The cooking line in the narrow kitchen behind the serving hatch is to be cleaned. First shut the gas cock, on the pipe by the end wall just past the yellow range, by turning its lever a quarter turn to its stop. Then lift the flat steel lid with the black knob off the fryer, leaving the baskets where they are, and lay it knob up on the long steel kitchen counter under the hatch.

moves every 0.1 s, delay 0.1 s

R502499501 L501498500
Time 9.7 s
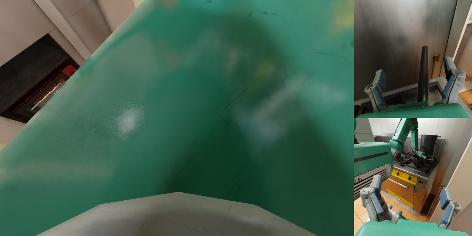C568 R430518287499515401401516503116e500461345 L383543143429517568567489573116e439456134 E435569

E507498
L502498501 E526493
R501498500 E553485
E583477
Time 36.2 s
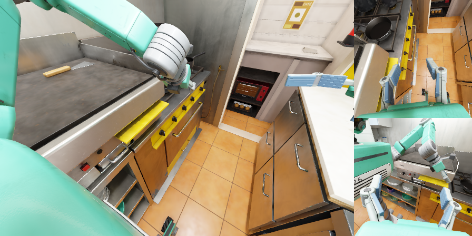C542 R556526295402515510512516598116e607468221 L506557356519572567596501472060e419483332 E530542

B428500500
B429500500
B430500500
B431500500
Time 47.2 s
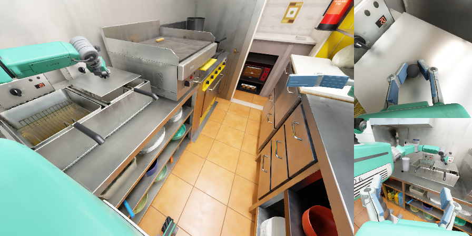C542 R556526295402515510512516598116e608468220 L399574425481574564596500528023e365532318 E530542

L518491488e502499503
L522487485e503496503
L527483482e505491505
L534476479
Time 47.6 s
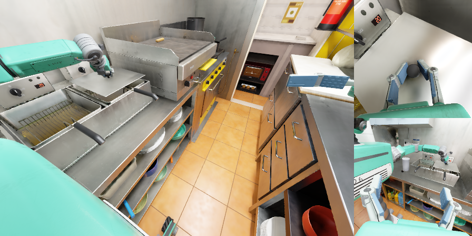C542 R556526295402515510512516598116e608468220 L408571420481574564596500529023e365532319 E530542

L539476476
L541477475500502500500
L542480474500503500500
L543484473500504500500
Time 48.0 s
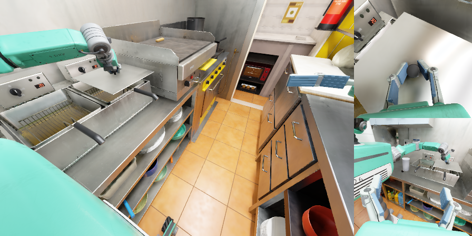C542 R556526295402515510512516598116e608468220 L423562411482574565596500528023e368525321 E530542

L545489472500505500500
L545494472500506500500
L545497472499507500500
L545498472499507500500
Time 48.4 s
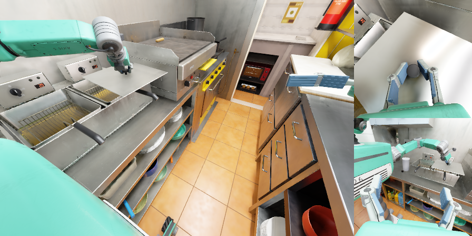C542 R556526295402515510512516598116e607468220 L442558399486574566598500521023e374516325 E530542

L545498472500507500500
L545498472500508499500
L545498471499508499500
L545498472500508500500
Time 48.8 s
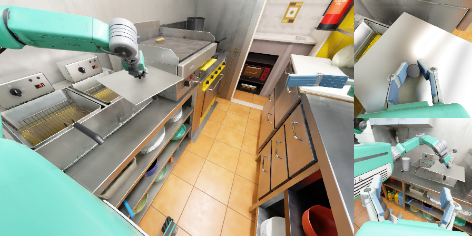C542 R556526295402515510512516598116e607468220 L462558388493574567599500510023e384507330 E530542

L545499472500507500500
L545499472500507500500e535485512
L545498472500508500500
L543498473500507499500
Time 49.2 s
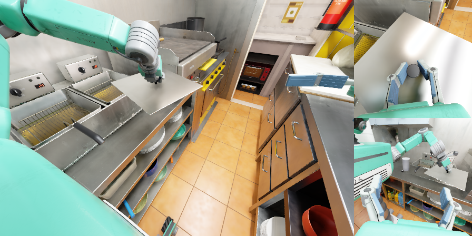C542 R556526295402515510512516598116e607468220 L481558376500574567600501500023e399498335 E530542

L539498475500507499500
L531498480500506500500
L521498486500504500500
L510498492
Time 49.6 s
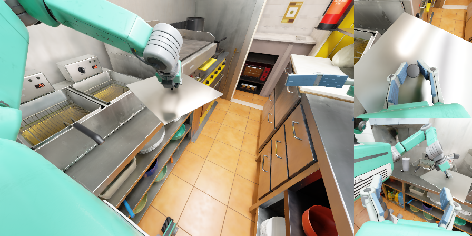C542 R556526295402515510512516598116e606468220 L499559365507574567599500489023e416491337 E530542

hold
hold
L499497499
hold
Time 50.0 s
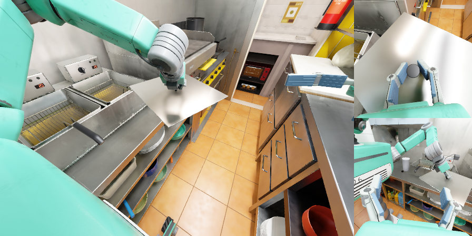C542 R556526295402515510512516598116e606468220 L500559364508574567599500488023e416491338 E530542

hold
B500500498
B500500492
B500500484
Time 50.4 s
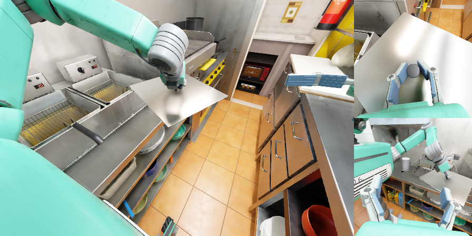C542 R556526295402515510512516598116e607468220 L500559364508574567599500488023e416491337 E530542

B500500476
B500500468
B500500460
B500500452
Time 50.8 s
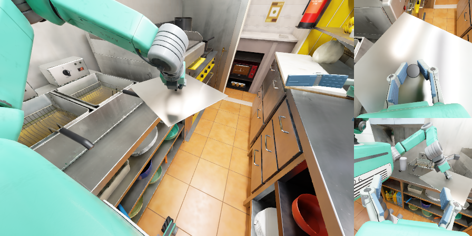C542 R556526295402515510512516598116e607468222 L500559364508574567599500488023e415491336 E530542

B500500445
B500500439
B500500434
B500500429
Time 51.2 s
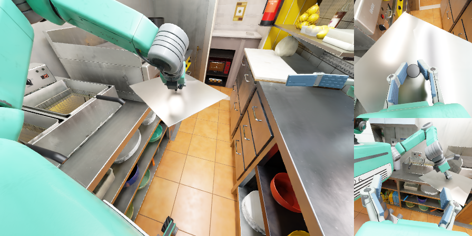C542 R556526295402515510512516598116e607468223 L500559364508574567599500488023e414491335 E530542

B500500425
B500500423
B500500421
B500500420
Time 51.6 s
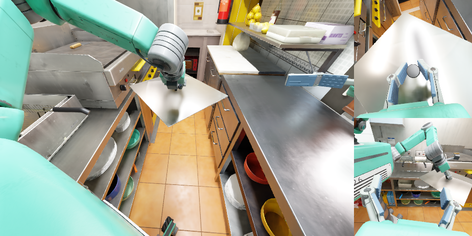C542 R556526295402515510512516598116e606468223 L500559364508574567599500488023e413491335 E530542

B500500419
B500500419
B500500421
B500500423
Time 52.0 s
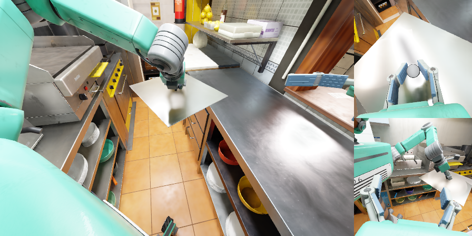C542 R556526295402515510512516598116e606468223 L500559364508574567599500488023e413491335 E530542

B500500427
B500500431
B500500436
B500500442
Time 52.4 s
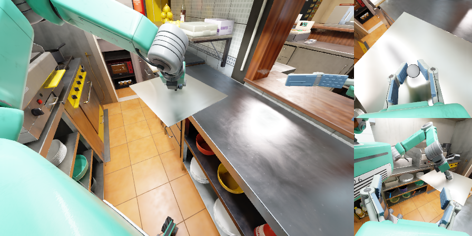C542 R556526295402515510512516598116e606468223 L500558364508574567599500488023e413491335 E530542

B500500448
B500500454
B500500462
B500500471
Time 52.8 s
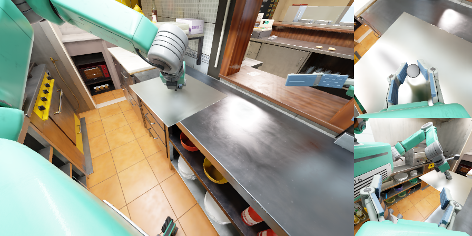C542 R556526295402515510512516598116e606468222 L500558364508574567599500488023e414491336 E530542

B500500479
B500500487
hold
hold
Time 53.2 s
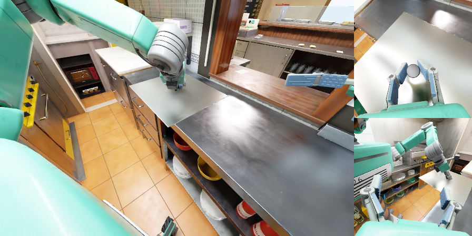C542 R556526295402515510512516598116e606468220 L500558364508574567599500488023e416491337 E530542

L500499500
L506503505
L514508511
L522515518
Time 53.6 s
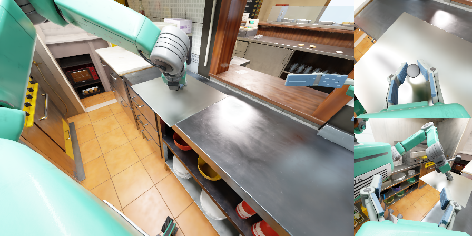C542 R556526295402515510512516598116e607468220 L503561367508574567599500488023e420492339 E530542

L528519524
L531522527
L531522527
L530522526
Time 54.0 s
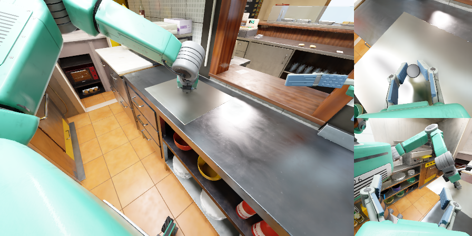C542 R556526295402515510512516598116e606468220 L515570377507574566599500489023e430496342 E530542

L529521526
L528520525
L527519524
L525518522
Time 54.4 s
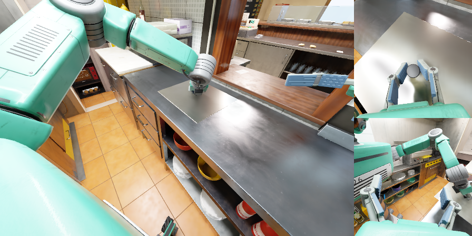C542 R556526295402515510512516598116e606468220 L527580389507574566599501489023e444504346 E530542

L524517521
L523516520
L522516520
L521516519
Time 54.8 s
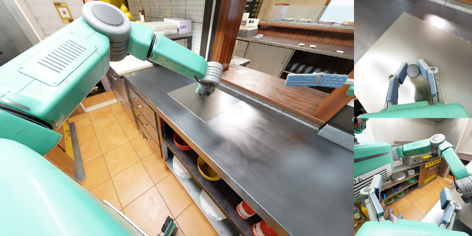C542 R555526295402515510512516598116e606468220 L538589399507574566599500489023e456513347 E530542

L520519517
L514528512
L509536507
L503533503
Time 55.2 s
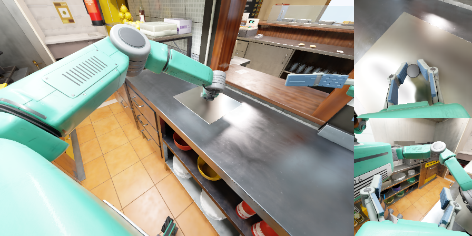C542 R555526295402515510512516598116e606468220 L546601406507574567599500489023e467524346 E530542

L500525500
L499516498
L499511498
L498508499
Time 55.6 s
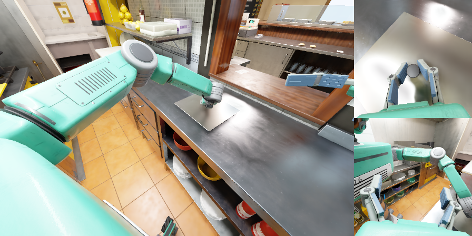C542 R555526295402515510512516598116e606468220 L547612407508574567599500488023e470532345 E530542

L499507498
hold
L499501498
L499501498
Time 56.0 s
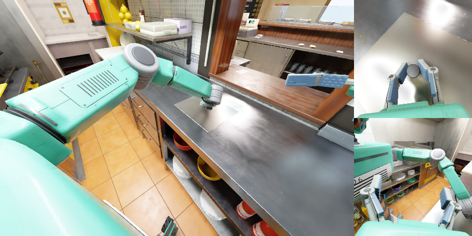C542 R555526295402515510512516598116e606468220 L547615407508574567599500488023e471534346 E530542

hold
L499502498499500500529
hold
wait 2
L499500499
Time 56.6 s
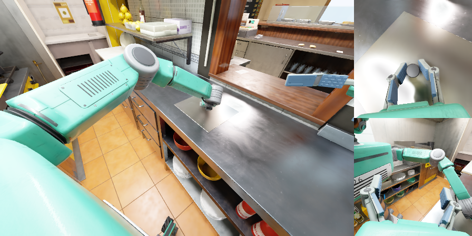C542 R555526295402515510512516598116e606468220 L547615407508574567599500488036e471534346 E530542

hold
L498498499500500500503
L498490496
L498479492500500500505
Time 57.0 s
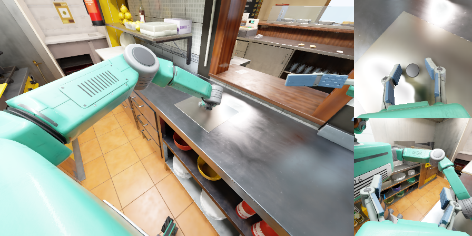C542 R555526295402515510512516598116e606468220 L546615407508574566599500488056e471534346 E530542

L498466486
L497458481500499500506
L497454479
L497455477500500500506
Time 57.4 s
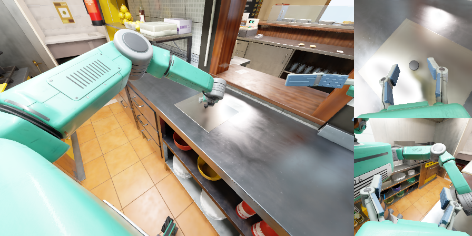C542 R555526295402515510512516598116e606468220 L546603402508574567599500489067e467524346 E530542

L496455477
L496455476500500500505
L497457476
L497460478
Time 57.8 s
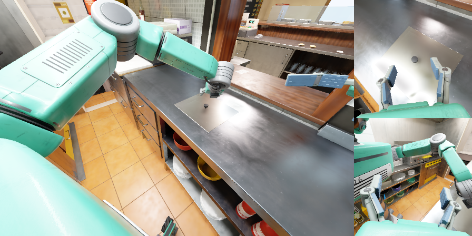C542 R555526295402515510512516598116e606468220 L545584392508574567599499488078e462511344 E530542

L498469483
L498478489
L498488495
L499496498500500501503
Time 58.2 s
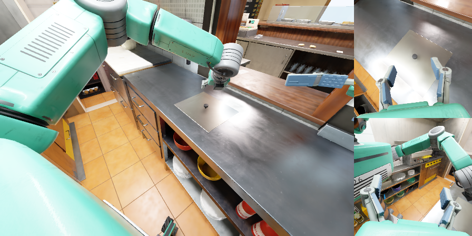C542 R556526295402515510512516598116e606468220 L544569384508574567599499488078e459502342 E530542

L499499499
hold
hold
hold
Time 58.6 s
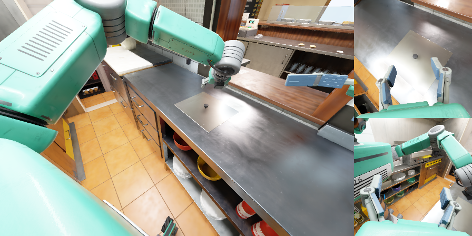C542 R556526295402515510512516598116e606468220 L544569384508574567599500488078e459501342 E530542

hold
hold
hold
hold
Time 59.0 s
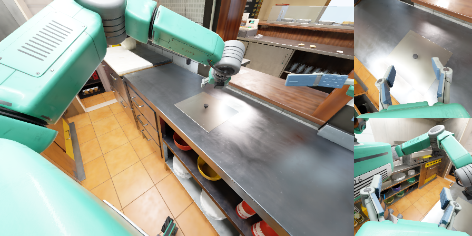C542 R555526295402515510512516598116e606468220 L544569384508574567599500488081e459501342 E530542

hold
hold
hold
hold
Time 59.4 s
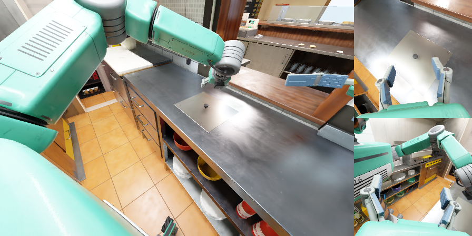C542 R555526295402515510512516598116e606468220 L544569384508574567599500488081e459502342 E530542

done
